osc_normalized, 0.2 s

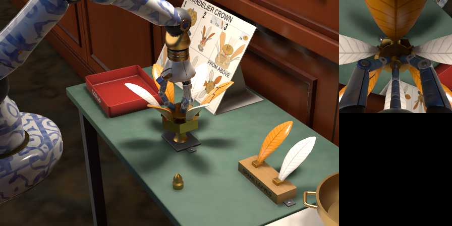R 560 -57 919, 0 0 -100, -4 100 0, 22, tips 0 -20 146, 17 9 146, -16 9 146. Base. Camera -54 -1323 1694, 36 79 -49, 90 -44 -4

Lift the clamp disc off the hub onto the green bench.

[0.000, 0.000, 0.091, 0.000, 0.000, 0.000, 0.90, 0.000, 0.000, 0.000, 0.000, 0.000, 0.000, 0.000, 0.000, 0.000, 0.000, 0.000, 0.000]
